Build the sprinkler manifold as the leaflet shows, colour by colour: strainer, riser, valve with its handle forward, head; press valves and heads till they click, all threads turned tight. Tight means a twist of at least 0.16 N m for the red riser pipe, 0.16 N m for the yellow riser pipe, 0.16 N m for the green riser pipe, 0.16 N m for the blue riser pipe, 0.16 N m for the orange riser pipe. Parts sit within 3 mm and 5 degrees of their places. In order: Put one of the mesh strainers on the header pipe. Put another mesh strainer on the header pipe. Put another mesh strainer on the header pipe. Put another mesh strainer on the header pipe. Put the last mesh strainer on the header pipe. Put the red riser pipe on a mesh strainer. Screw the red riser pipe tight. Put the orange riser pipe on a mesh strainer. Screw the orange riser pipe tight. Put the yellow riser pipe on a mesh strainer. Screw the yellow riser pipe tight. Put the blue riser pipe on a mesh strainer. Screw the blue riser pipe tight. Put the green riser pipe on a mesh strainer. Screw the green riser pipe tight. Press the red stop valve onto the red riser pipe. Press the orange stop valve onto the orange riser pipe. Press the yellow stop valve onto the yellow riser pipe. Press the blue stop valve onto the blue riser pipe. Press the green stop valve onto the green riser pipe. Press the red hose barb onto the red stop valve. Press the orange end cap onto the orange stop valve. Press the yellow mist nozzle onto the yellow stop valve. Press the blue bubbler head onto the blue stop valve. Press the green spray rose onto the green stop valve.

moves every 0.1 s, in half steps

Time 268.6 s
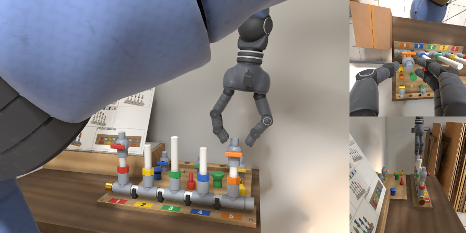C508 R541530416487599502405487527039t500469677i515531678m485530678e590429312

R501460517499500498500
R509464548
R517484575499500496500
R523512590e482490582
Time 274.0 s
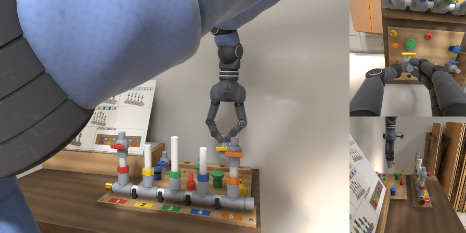C508 R540540463496600502404495529005t500487676i515512677m485518678e575427360

R412452451498500504500e497478477
R411450452499498506500e499480478
R411452452499498506500e497482480
R411452452e495480484
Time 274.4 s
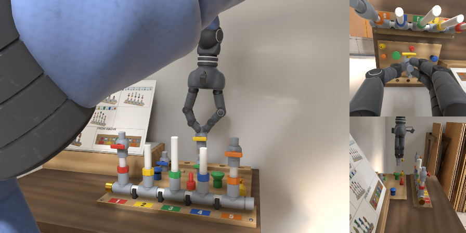C508 R521530452493600502404493529005t500487676i515512677m485518678e574421354

R410452451498500504500e493480485
R411450452499498506500e493480485
R411452452499498506500e492480486
R409454453499500506500e490480490
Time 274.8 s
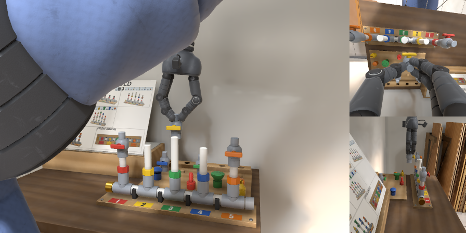C508 R502519442491600503404491528005t500487676i515512677m485518678e572415351

R409458453e488480494
R416474456498498504500e491490502
R427494460e498500507
R456512476e504510509
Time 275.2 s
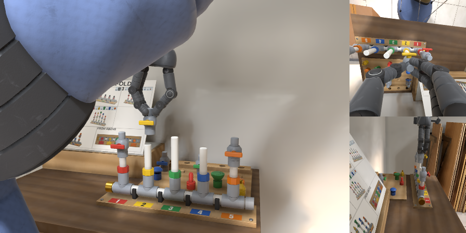C508 R486516433489599502404489527005t500487676i515512677m485518678e569411351

R484522492e510518510
R494520499e512518506
R497512500e508512501
Re506506498
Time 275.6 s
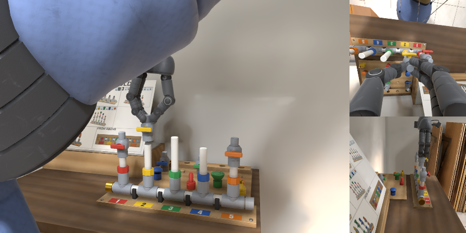C508 R485520433489599502404489527005t500487676i515512677m485518678e570414353

hold
hold
Rt500513494i500491497m500485494
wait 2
R496504498500502500500
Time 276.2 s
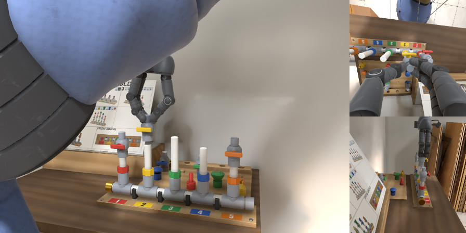C508 R485519433488599502404488527005t500487676i515512677m485517678e570414353

R496508498497504500500
R497510500497504500500
R497508500
R498510497
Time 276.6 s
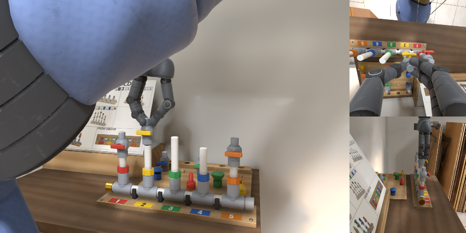C508 R485522433488599501405489530005t500487676i515512677m485517678e570415355

R498510497
R497506500
hold
hold
R497504500t500515493i500490496m500484493
